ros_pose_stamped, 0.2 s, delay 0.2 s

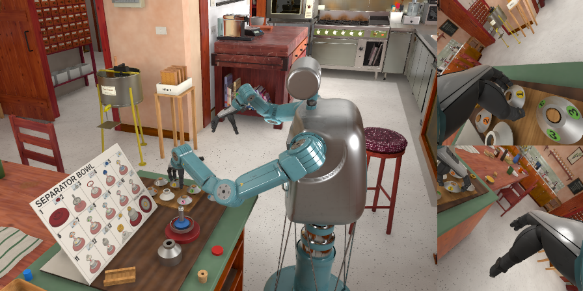R 487 -219 1011, 0 0 -100, 100 0 0, 96, tips 15 -12 123, 21 106 124, 4 106 125. L 633 58 859, 1 0 -100, -75 66 -1, 59, tips 15 -10 125, 22 -83 125, 4 -84 126. Base. Camera 54 1303 1697, 26 -86 -44, -96 -29 -1
right_pose: {position: {x: 0.4865, y: -0.2195, z: 1.0107}, orientation: {x: -0.707, y: -0.707, z: 0.000, w: 0.000}}
right_gripper: {position: 0.0960}
right_thumb: {thumb_x: 0.0150, thumb_y: -0.0120, thumb_z: 0.1231}
right_index: {index_x: 0.0212, index_y: 0.1056, index_z: 0.1243}
right_middle: {middle_x: 0.0040, middle_y: 0.1063, middle_z: 0.1253}
left_pose: {position: {x: 0.6333, y: 0.0580, z: 0.8587}, orientation: {x: -0.410, y: 0.912, z: -0.002, w: 0.002}}
left_gripper: {position: 0.0587}
left_thumb: {thumb_x: 0.0154, thumb_y: -0.0097, thumb_z: 0.1246}
left_index: {index_x: 0.0215, index_y: -0.0830, index_z: 0.1255}
left_middle: {middle_x: 0.0043, middle_y: -0.0837, middle_z: 0.1257}
base: {forward: 0.0000, left: 0.0000, turn_left: 0.000}

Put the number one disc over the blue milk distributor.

right_pose: {position: {x: 0.4864, y: -0.2195, z: 1.0108}, orientation: {x: -0.707, y: -0.707, z: 0.000, w: 0.000}}
left_pose: {position: {x: 0.6227, y: 0.0798, z: 0.9356}, orientation: {x: -0.343, y: 0.939, z: 0.001, w: 0.001}}
left_gripper: {position: 0.0439}
left_thumb: {thumb_x: 0.0154, thumb_y: -0.0160, thumb_z: 0.1244}
left_index: {index_x: 0.0214, index_y: -0.0800, index_z: 0.1253}
left_middle: {middle_x: 0.0044, middle_y: -0.0810, middle_z: 0.1254}
base: {forward: 0.0000, left: 0.0002, turn_left: 0.000}
